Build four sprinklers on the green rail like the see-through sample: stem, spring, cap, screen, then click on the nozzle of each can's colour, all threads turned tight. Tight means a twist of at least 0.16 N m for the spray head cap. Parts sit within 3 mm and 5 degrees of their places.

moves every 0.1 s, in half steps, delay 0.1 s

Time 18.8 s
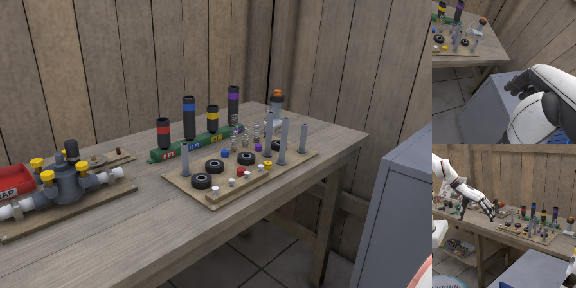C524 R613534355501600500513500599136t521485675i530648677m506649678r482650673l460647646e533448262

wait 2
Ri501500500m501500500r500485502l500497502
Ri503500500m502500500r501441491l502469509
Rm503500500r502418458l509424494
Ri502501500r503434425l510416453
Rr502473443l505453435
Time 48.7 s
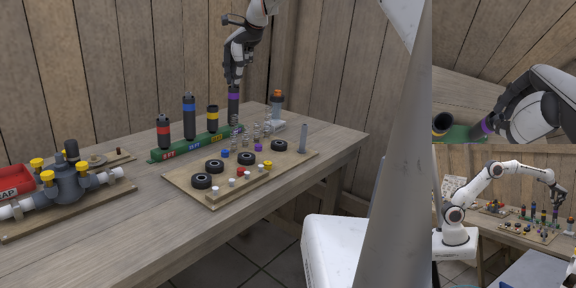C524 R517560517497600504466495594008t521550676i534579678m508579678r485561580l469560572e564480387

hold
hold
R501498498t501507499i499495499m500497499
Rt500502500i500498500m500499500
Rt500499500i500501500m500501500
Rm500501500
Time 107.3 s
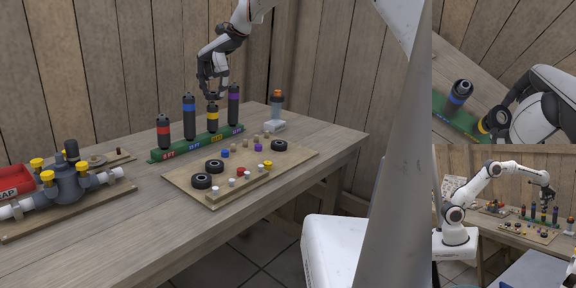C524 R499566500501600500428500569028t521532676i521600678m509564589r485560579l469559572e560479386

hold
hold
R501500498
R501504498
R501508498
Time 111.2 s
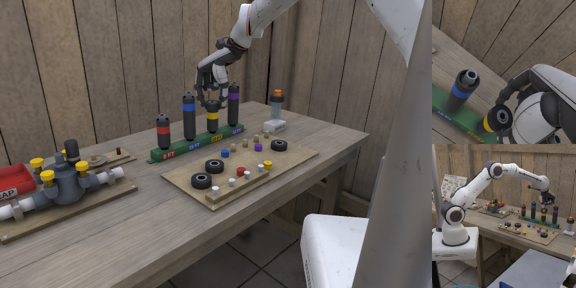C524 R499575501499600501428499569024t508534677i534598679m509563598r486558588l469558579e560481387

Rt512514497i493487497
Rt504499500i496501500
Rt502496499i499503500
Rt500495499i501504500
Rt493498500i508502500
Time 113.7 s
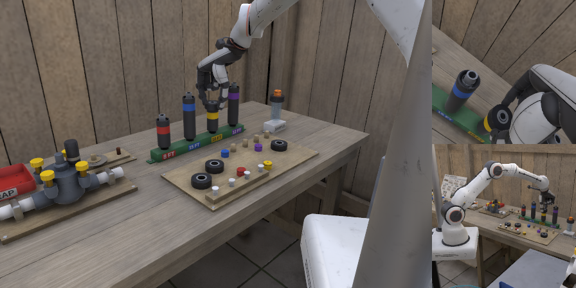C524 R499574500500600501428499569032t521529676i521603678m509563599r486558588l469558579e560481387

Rt477507500i521493500
Rt477513500i522488500
Rt487513500i513488500
Rt500513500i502489499
Rt508513500i493487498
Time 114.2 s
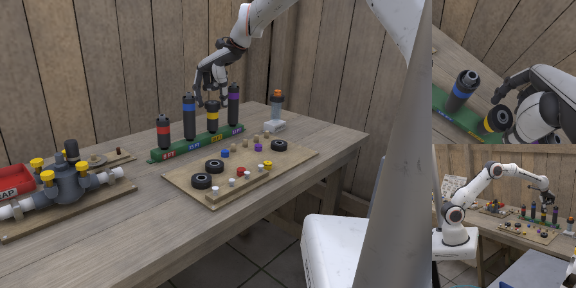C524 R499574500500600501428499569014t492541677i549591679m509563599r486558588l469558579e560481387

R501498498t511514500i492487497
Rt512509500i492490497
Rt514508500i492492497
Rt515507500i490493497
Rt516508499i489493497
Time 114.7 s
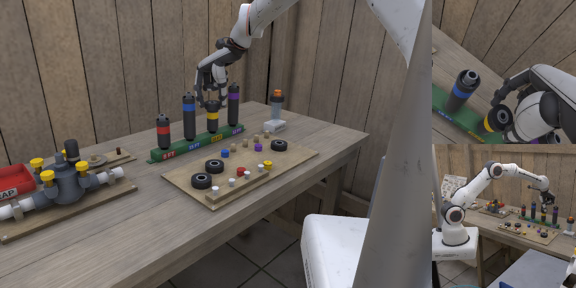C524 R499575500500600501428499569015t498540677i544591678m509563599r486558588l469558579e560481387

Rt517508498i488492497
Rt518510497i488491496
Rt517512496i488489496
Rt515514497i491488497
Rt512515497i494486497
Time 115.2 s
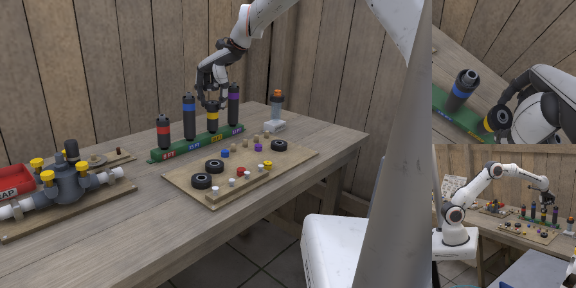C524 R499575501500600501428499569027t516532677i526600678m509563599r486558588l469558579e560481387

Rt504499500i497501500
Rt501496500i499504500
Rt498496500i502504500
R501498498t490498500i510501500
Rt480504500i519495500
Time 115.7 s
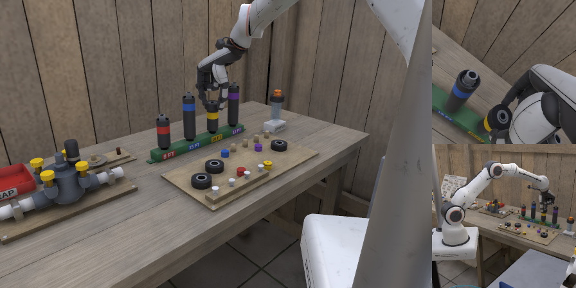C524 R499574500500600501428499569034t520528677i523604678m509563599r486558588l469558579e560481387

Rt476511499i523489499
Rt482513499i516488499
Rt494512500i506489500
Rt505513500i496488499
Rt510514500i492487498
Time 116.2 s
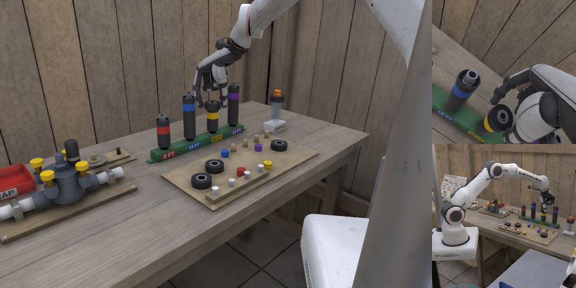C524 R499575500500600501428499569014t493541677i549591678m509563599r486558588l469558579e560481387

Rt512509500
Rt513508500i492491497
Rt514507500i491492497
Rt515508499i489493496
R501496498t516508498i488492496
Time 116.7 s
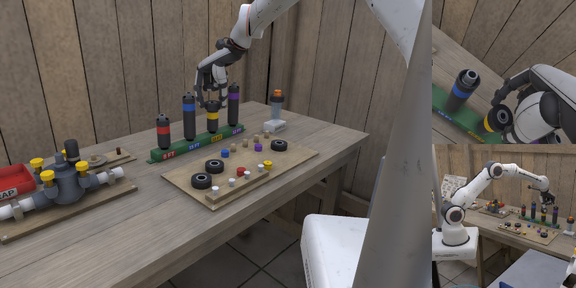C524 R499575500500600501428499569017t499539677i543592679m509563599r486558588l469558579e560481387

Rt518510497i488491496
Rt517511497i488490497
Rt516513497i490488497
Rt513514497i492487497
Rt505500500i495501500
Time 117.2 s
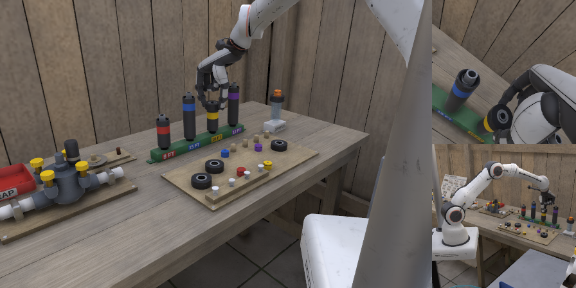C524 R499575501500600501428499569028t516532677i526600678m509563599r486558588l469558579e560481387

Rt501497500i498503500
Rt500496500i500504500
Rt494497499i506502499
Rt484502500i516498500
R501500498t477508500i523492500
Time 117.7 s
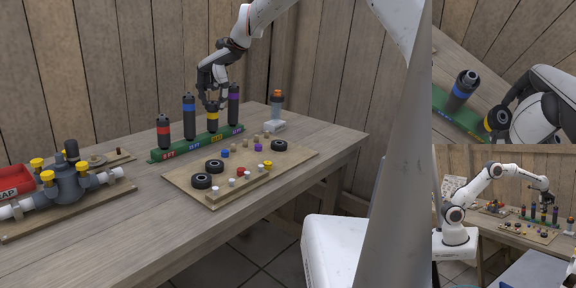C524 R499574500500600501428499569034t517528677i526604678m509563599r486558588l469558579e560481387

Rt478513499i520488500
Rt489513499i510488499
Rt501513500i499488499
Rt509513500i493487498
Rt511513500i492488497
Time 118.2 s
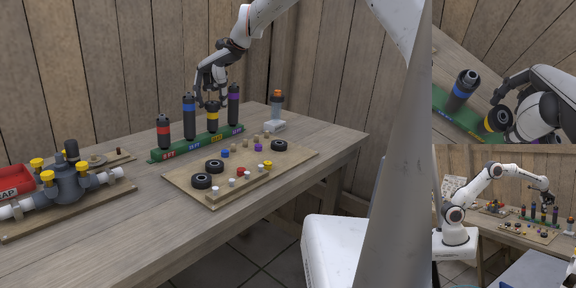C524 R499575500500600501428499569011t493543677i548589678m509563599r486558588l469558579e560481387

Rt513509501i493491498
Rt514507500i492492497
Rt515507500i490493497
Rt516508498i488493496
Rt518509498i488492497
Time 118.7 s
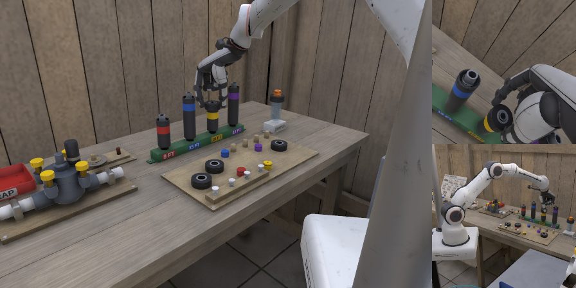C524 R499575500500600501428499569017t499539677i543592678m509563599r486558588l469558579e560481387

Rt518511497i488491497
Rt517512497i489489497
Rt514514497i491487497
Rt511515497i495486497
Rt503498499i497502499
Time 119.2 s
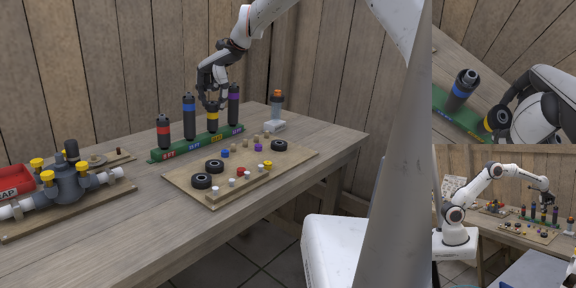C524 R499575501500600501428499569028t518532677i524600679m509563599r486558588l469558579e560481387

Rt500495499i499504500
Rt497496500i503504500
Rt488500500i512500500
Rt479506500i521494500
Rt476512500i523489500
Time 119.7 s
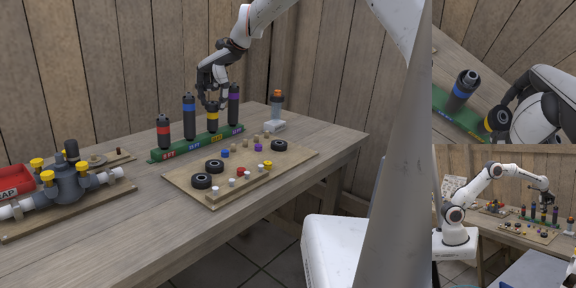C524 R498575500500600501428499569034t516528677i526604678m509563599r486558588l469558579e560481387

Rt484513500i515488500
Rt496513499i503489499
Rt507514500i494487498
Rt511514500i492487497
Rt513509501i493490498
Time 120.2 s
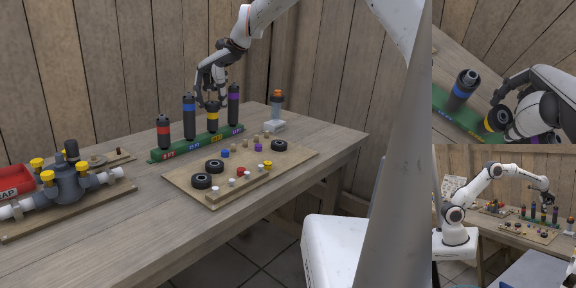C524 R499575500500600501428499569011t493543677i548589678m509563599r486558588l469558579e560481387

Rt513508500i492491497
Rt515507500i491492497
R501498498t516508498i489493496
Rt517508498i488493497
Rt518510497i487492496
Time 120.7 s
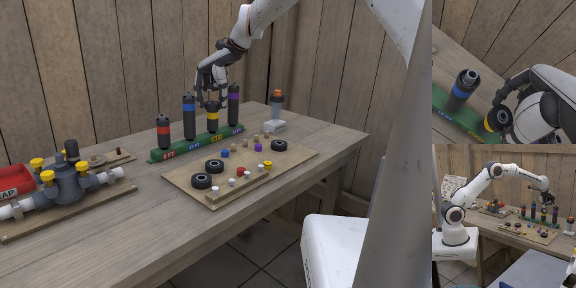C524 R499575500500600501428499569021t502536677i540594678m509563599r486558588l469558579e560481387

Rt517512497i488490497
Rt515514497i490488497
Rt512515497i493487497
Rt504499499i496501500
Rt501496499i499504500
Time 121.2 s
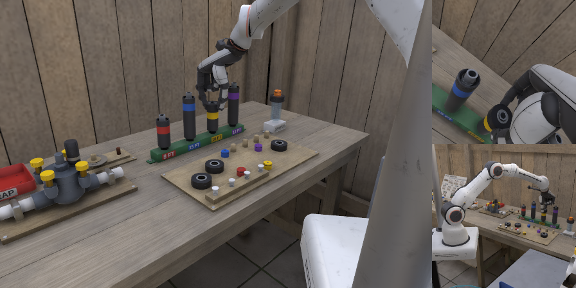C524 R499575501499600501428499569028t520532677i522600678m509563599r486558588l469558579e560481387

Rt499496499i501504500
Rt492498500i508501500
Rt482503500i517497500
Rt476510500i523490500
Rt480513500i519488500
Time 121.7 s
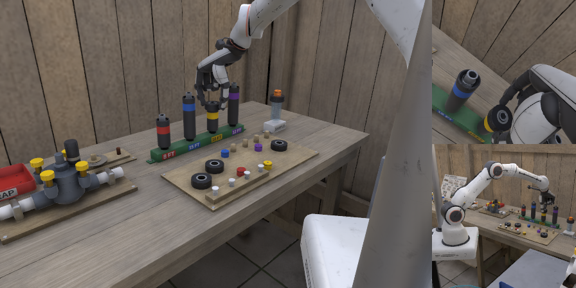C524 R499575500500600501428499569033t511528676i531603678m509563599r486558588l469558579e560481387

Rt491513500i508489499
Rt504513500i498488498
Rt510514500i492487497
R501498498t513509501
Ri492490498
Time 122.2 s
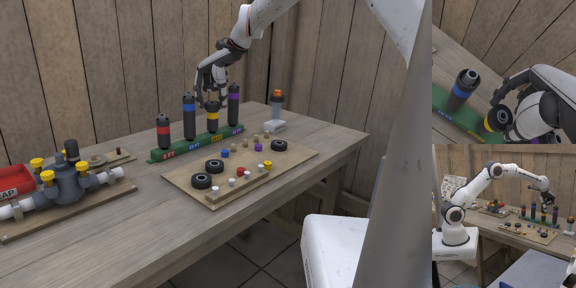C524 R499575500500600501428499569011t494543677i547589678m509563599r486558588l469558579e560481387

Rt514507500i491491498
Rt515507499i490492497
Rt516508498i488492496
Rt518509497i488492496
Rt518511497i487491496
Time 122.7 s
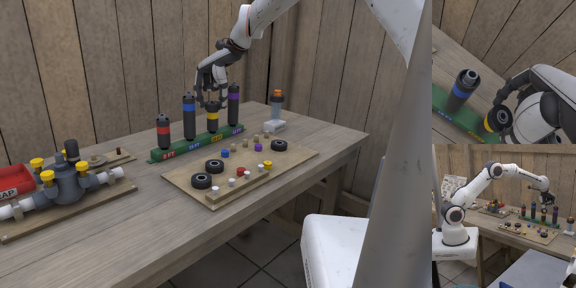C524 R499575500500600501428499569021t502536677i539594679m509563599r486558588l469558579e560481387

Rt517513497i489489497
Rt514514497i492487497
Rt506500499i495500500
Rt502497499i498502500
Rt501496500i500504500
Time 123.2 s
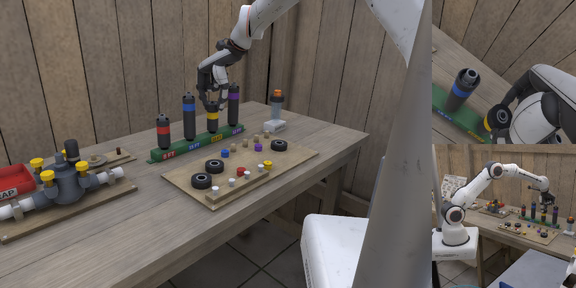C524 R499575501499600501428499569029t521532677i522601678m509563599r486558588l469558579e560481387

Rt496497500i504502500
Rt486501500i513499500
Rt477507500i521493500
Rt477513500i522488500
Rt487513500i513488500
